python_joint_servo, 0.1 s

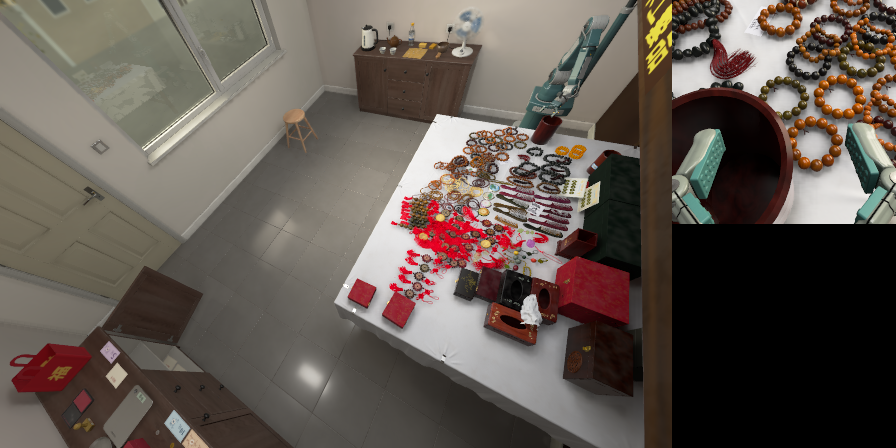R joints -13 10 141 -122 43 -28, 478 -8 974, 79 -40 -46, -46 -89 0, 70. Base. Camera 2508 -293 2230, -39 -40 -83, -51 84 -16
arm.servo_j([-0.235, 0.168, 2.456, -2.124, 0.744, -0.493])
arm.gripper.move(0.070)
base.move(0.000, 0.000, 0.000)

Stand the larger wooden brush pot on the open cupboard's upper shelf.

arm.servo_j([-0.240, 0.228, 2.466, -2.180, 0.784, -0.412])
